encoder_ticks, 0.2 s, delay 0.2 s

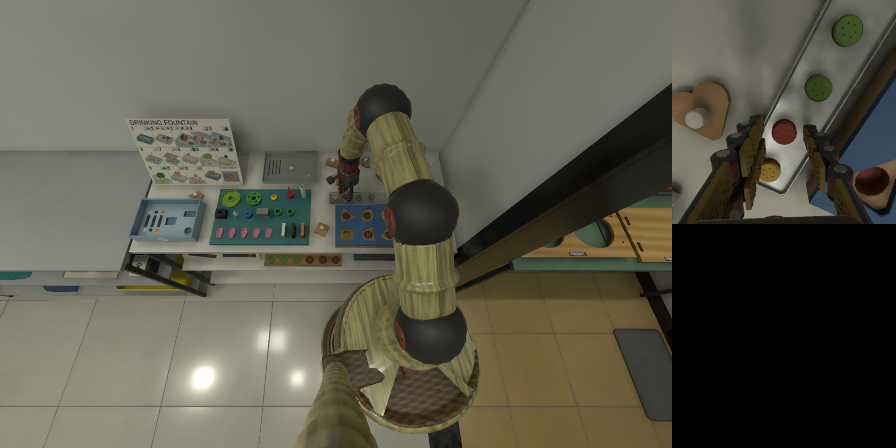R joints -3 50 28 78 0 23 72, 639 29 834, 0 0 -100, -94 -35 0, 40. Torso joints 397. Base. Camera 41 182 1866, 40 -7 -91, -17 -99 0
2018,2615,2371,2939,2053,2309,2864,40,397,0,0,2048

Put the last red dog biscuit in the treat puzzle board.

2018,2619,2373,2936,2052,2301,2864,40,398,0,0,2048
